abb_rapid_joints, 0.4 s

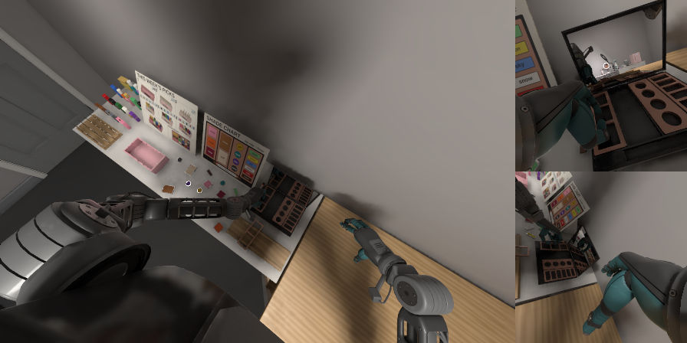R joints -17 43 -1 132 53 -68 -17, 379 -233 264, 0 1 -100, 70 71 1, 96, tips 15 -12 123, 21 106 124, 4 106 125, -13 107 122. L joints -5 35 -51 99 158 38 -91, 365 116 20, 8 -31 -95, -99 -12 -5, 5, tips 17 -33 106, 18 -61 108, 7 -44 74, -10 -41 66. Torso joints 718. Base. Head 35 69. Camera 206 32 897, 30 21 -93, 57 -82 0
T_ROB_R: MoveAbsJ [-16.5,42.6,-1.3,131.7,52.6,-68.3,-17.4], vmax, fine, tool0;
T_ROB_R: g_MoveTo 96.0;
T_ROB_R: Set_thumb [15.0,-12.1,123.1];
T_ROB_R: Set_index [21.1,105.7,124.2];
T_ROB_R: Set_middle [4.0,106.4,125.3];
T_ROB_R: Set_ring [-12.5,106.7,121.6];
T_ROB_L: MoveAbsJ [-4.8,35.0,-51.2,98.7,157.8,38.4,-91.0], vmax, fine, tool0;
T_ROB_L: g_MoveTo 4.5;
T_ROB_L: Set_thumb [17.3,-32.9,106.4];
T_ROB_L: Set_index [18.0,-61.4,108.2];
T_ROB_L: Set_middle [6.5,-43.5,73.8];
T_ROB_L: Set_ring [-10.4,-40.6,65.7];
Set_torso [718.5];
Set_base [0.0,0.0,0.0];
Set_head [34.9,68.8];

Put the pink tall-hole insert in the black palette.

T_ROB_R: MoveAbsJ [-16.6,42.6,-1.3,131.7,52.6,-68.3,-17.4], vmax, fine, tool0;
T_ROB_R: Set_thumb [14.9,-12.0,123.1];
T_ROB_R: Set_index [21.1,105.6,124.2];
T_ROB_R: Set_ring [-12.6,106.7,121.6];
T_ROB_L: MoveAbsJ [-8.2,36.6,-54.2,106.4,154.3,46.9,-94.0], vmax, fine, tool0;
T_ROB_L: g_MoveTo 4.7;
T_ROB_L: Set_thumb [17.4,-33.8,106.4];
T_ROB_L: Set_index [18.0,-61.3,108.1];
T_ROB_L: Set_middle [6.5,-43.0,73.8];
T_ROB_L: Set_ring [-10.4,-39.9,65.3];
Set_base [0.0,-0.1,0.0];
